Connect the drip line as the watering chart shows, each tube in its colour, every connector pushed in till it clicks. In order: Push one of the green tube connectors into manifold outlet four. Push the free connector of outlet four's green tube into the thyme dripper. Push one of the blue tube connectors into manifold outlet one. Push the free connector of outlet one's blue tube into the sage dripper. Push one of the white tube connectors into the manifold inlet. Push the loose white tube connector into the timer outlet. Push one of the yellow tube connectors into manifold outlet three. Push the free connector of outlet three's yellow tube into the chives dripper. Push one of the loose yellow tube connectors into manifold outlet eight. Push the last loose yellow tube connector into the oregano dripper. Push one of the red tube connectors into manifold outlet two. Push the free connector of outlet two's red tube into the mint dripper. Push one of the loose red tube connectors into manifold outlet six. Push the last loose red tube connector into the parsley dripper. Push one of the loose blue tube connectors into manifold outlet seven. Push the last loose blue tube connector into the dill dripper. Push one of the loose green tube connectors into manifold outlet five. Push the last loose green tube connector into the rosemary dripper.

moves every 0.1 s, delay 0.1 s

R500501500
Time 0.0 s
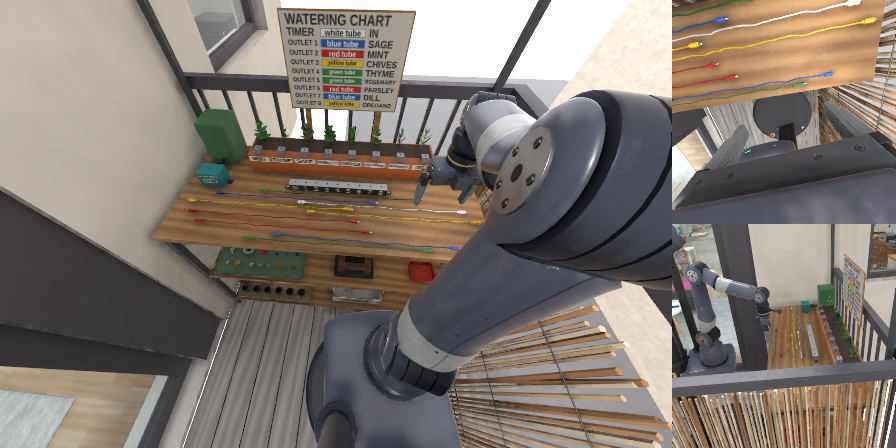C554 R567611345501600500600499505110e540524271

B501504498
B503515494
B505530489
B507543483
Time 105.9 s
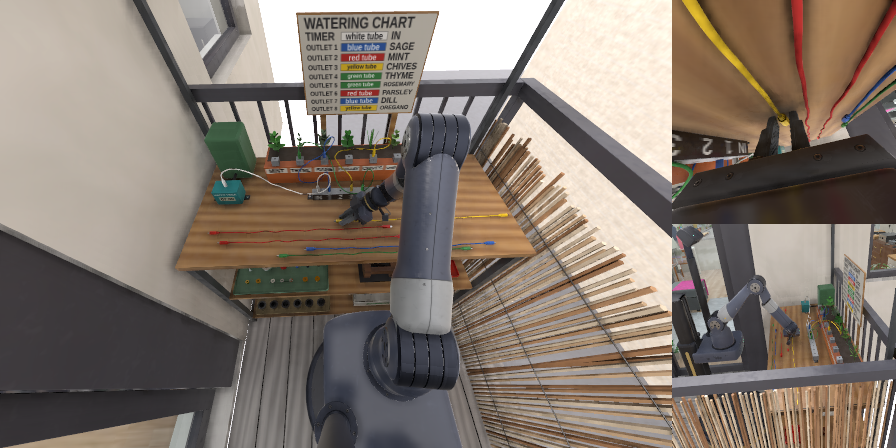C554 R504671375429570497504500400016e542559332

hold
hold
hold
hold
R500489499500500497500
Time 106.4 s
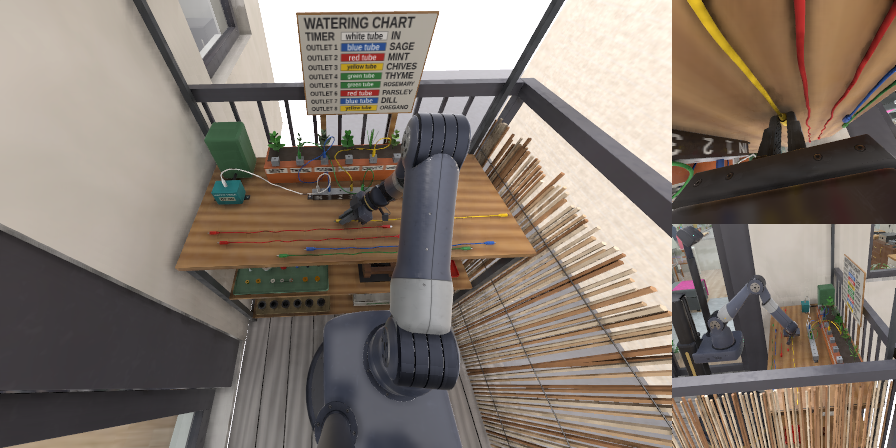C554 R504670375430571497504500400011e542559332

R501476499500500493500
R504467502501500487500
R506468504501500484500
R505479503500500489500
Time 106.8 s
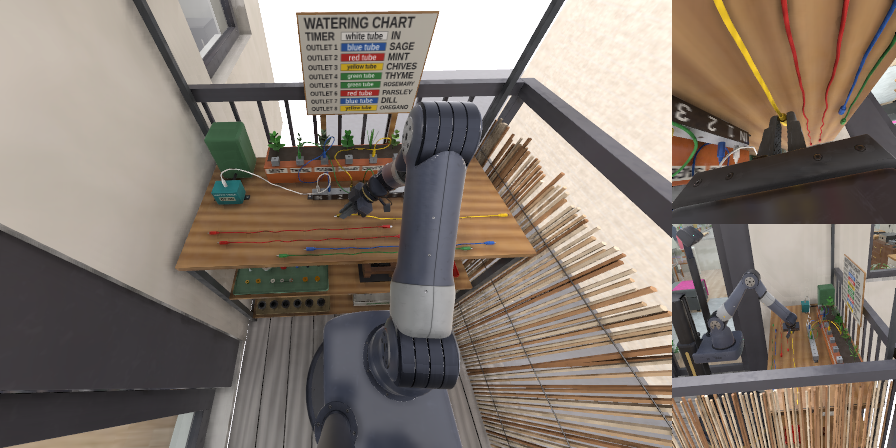C554 R506657376444583498504500400011e538548322

R502493501
R500500500500500500500
hold
hold
R501501500
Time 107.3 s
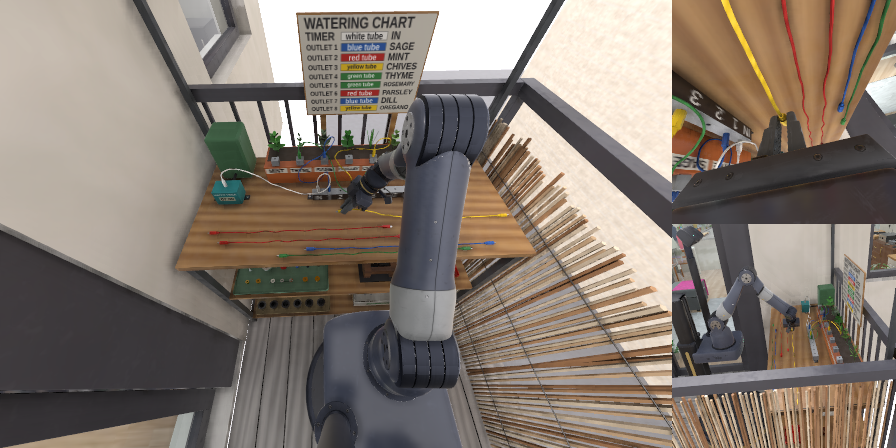C554 R506656376445584498504500400011e538546321

R505497502500498496500
R511492504501495492500
R519485508501492485500
R527479513502489479500
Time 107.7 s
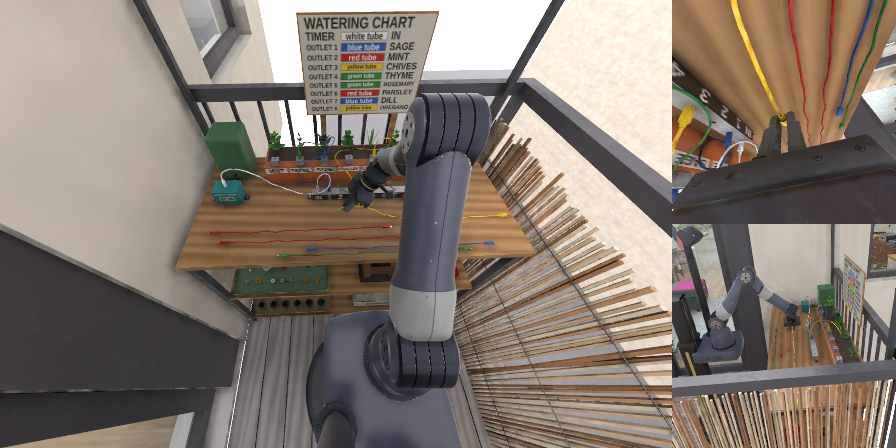C554 R512652379460592495513500401011e537544319

R532474515504488475500
R535473516506487474500
R537476518507486474500
R538481519508485474500
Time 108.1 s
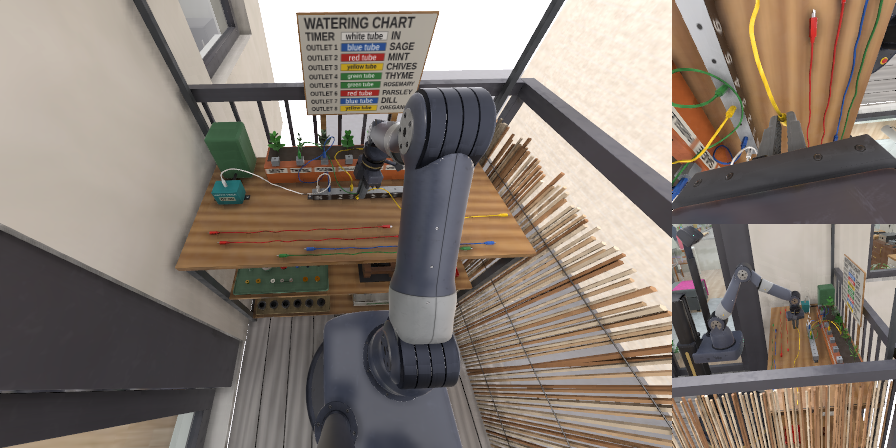C554 R527641386497600499532500405011e534541314

R542487522509484475500
R545493525511483476500
R547498527512482477500
R547499527513482479500
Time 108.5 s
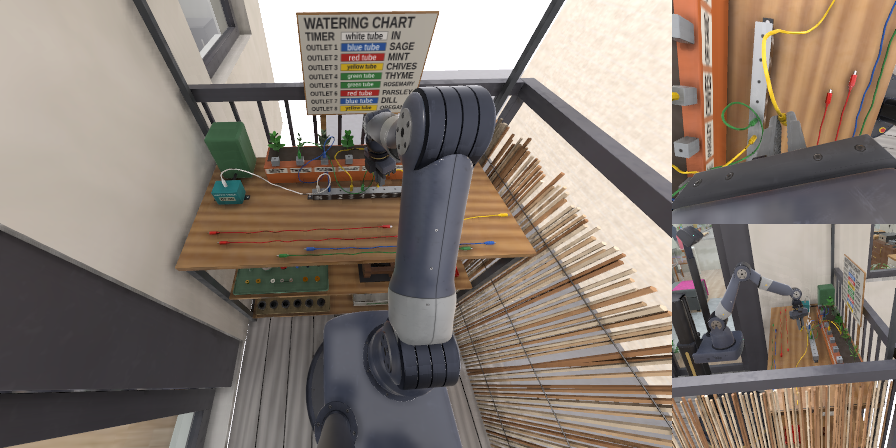C554 R544637396526595516552500414011e534541314

R546501526514483480500
R545504525515483482500
R539514522514485485500
R534524518512487488500
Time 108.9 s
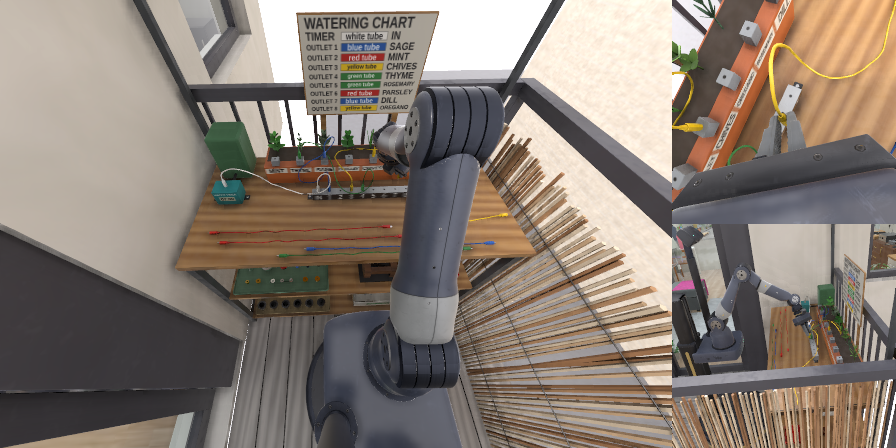C554 R565641408543578545572500431011e538542316

R525532513510489492500
R517534508507492495500
R509527504504495497500
R504518501
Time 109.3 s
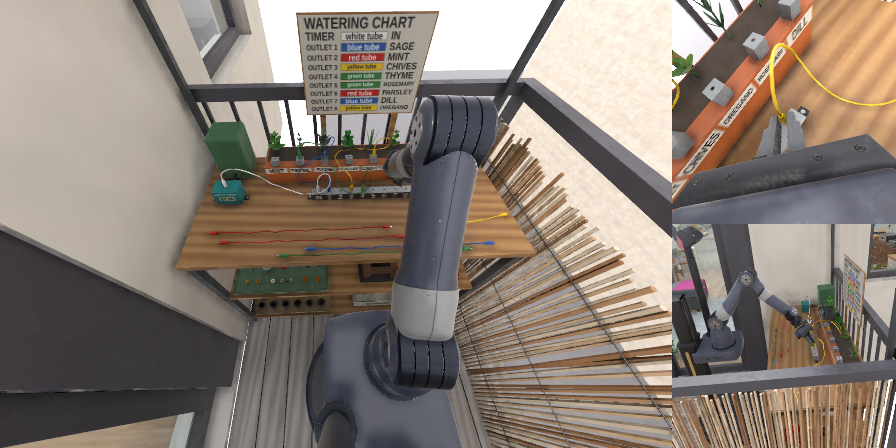C554 R571652411544571555579500438011e542548323

R502508499
R501503499
hold
hold
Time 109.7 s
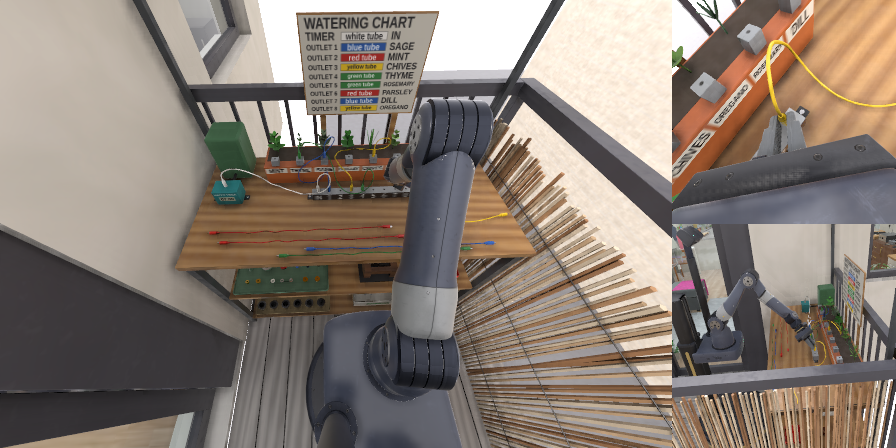C554 R572654411543571556579500439011e542549324

hold
hold
hold
hold
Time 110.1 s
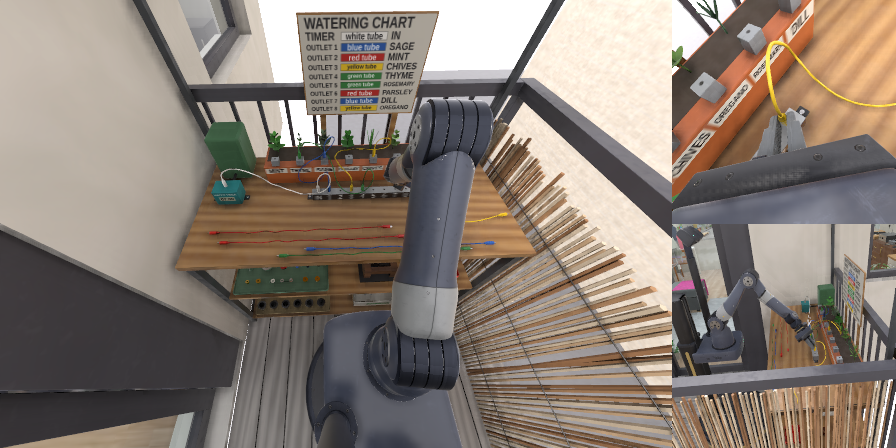C554 R572653411543571556579500439011e542549324

hold
hold
hold
hold
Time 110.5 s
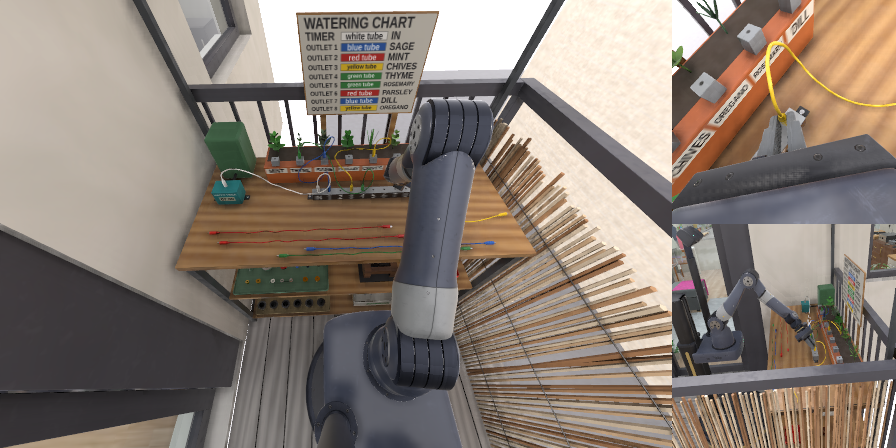C554 R572653411543571556579500439011e542549324

hold
R501506500
R502511501
R502510500
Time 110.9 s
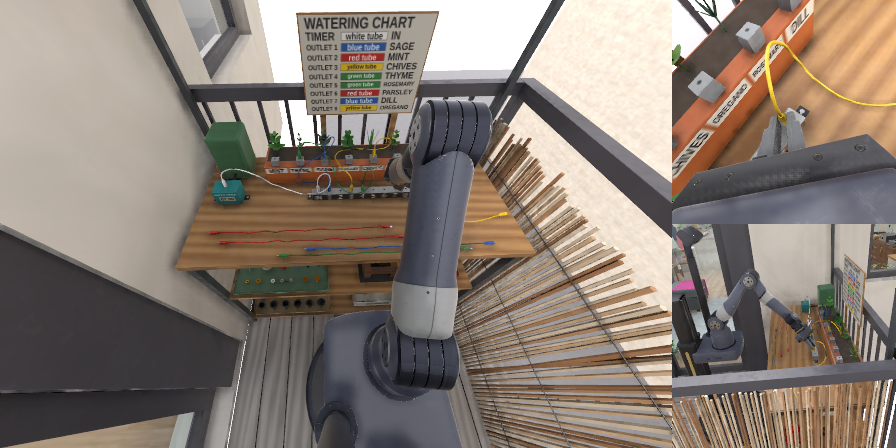C554 R572656412543571556579500439011e542550325

R501506500
R500506499
R500507499
R500509499
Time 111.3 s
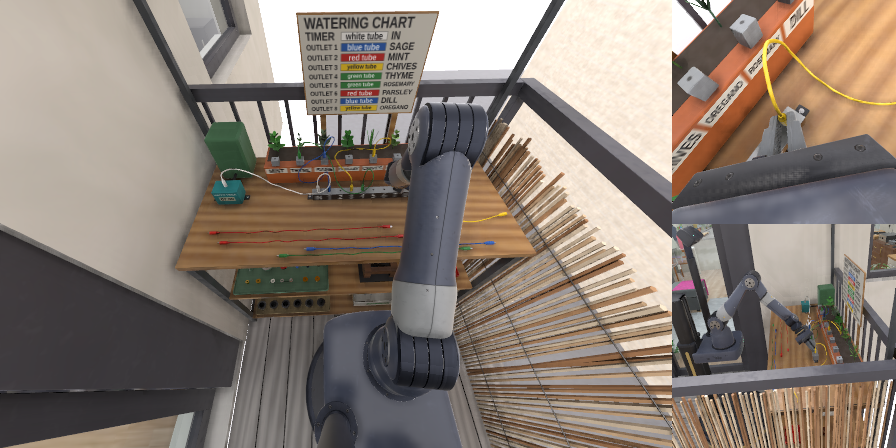C554 R572658412544570556579500439011e543552326

R500511499
R500512499
R500512499
R500509499
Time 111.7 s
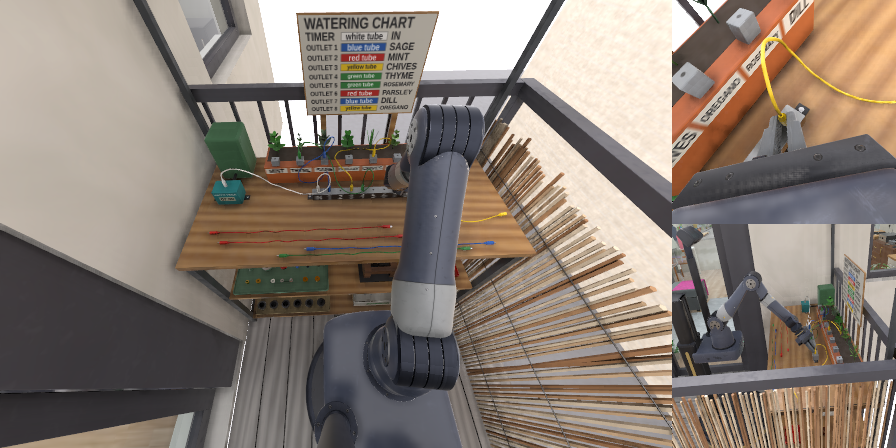C554 R572659412544570557579500439011e542553328

hold
R500504499
R499500498
hold
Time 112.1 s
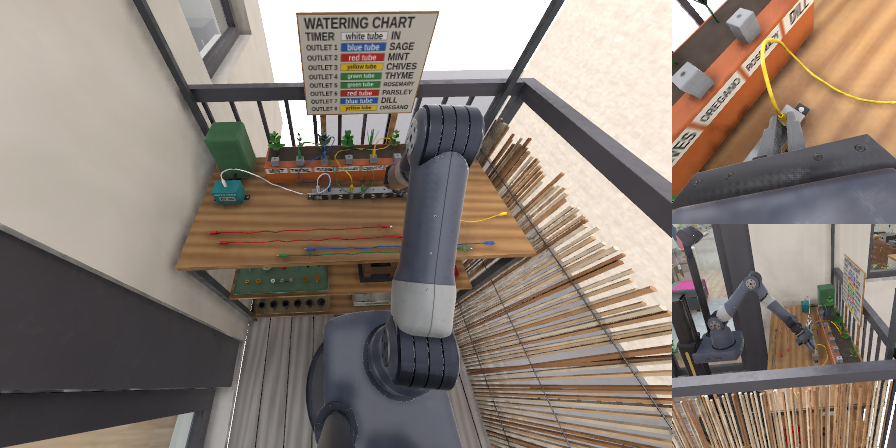C554 R572659412544570556579500439011e542553327

R500499499
R500499499
hold
hold
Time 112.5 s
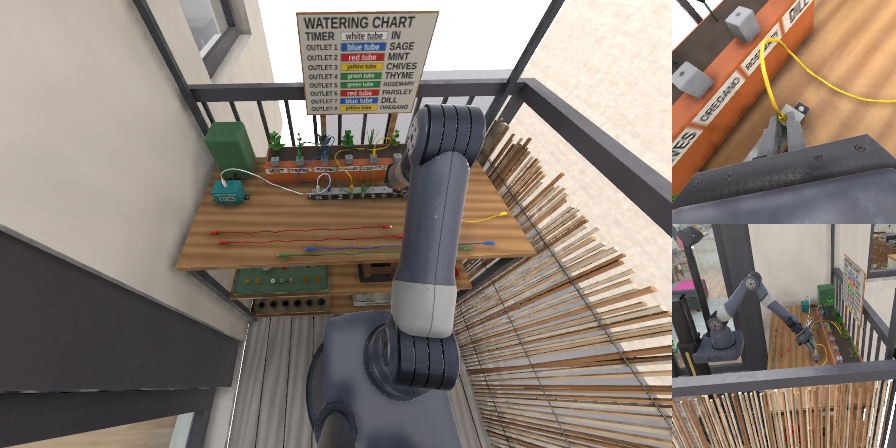C554 R572659412543571556579500439011e543552327

hold
hold
hold
hold
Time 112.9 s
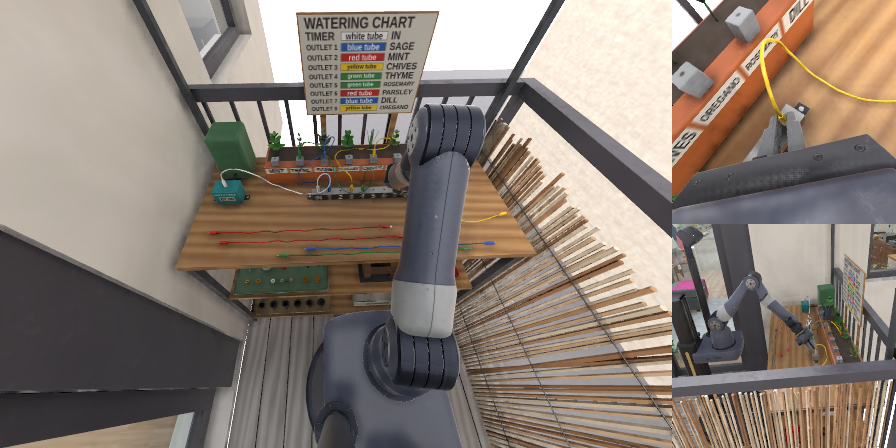C554 R572659412543571556579500439011e543552327

hold
R500500499500500500515
R500500499500500500509
hold
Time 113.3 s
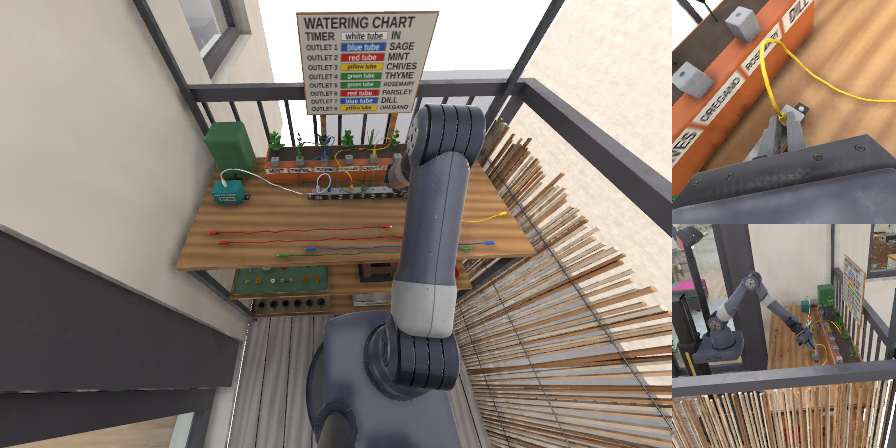C554 R572659412543571556579500439020e543552327

hold
R499500499500500500506
R497496496500499499500
R495491491499498498500
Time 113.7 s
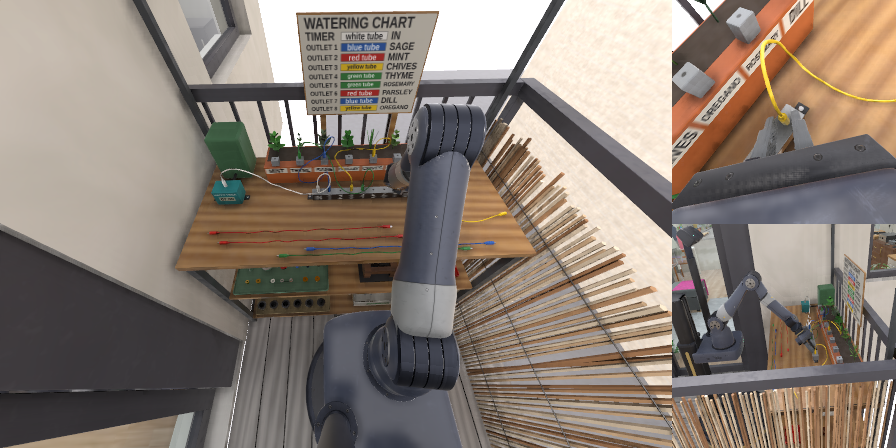C554 R571658411543570556580499439026e542552326

R495484485497496496500
R498479480494493492500
R513481479489488486500
R529485480484483482500
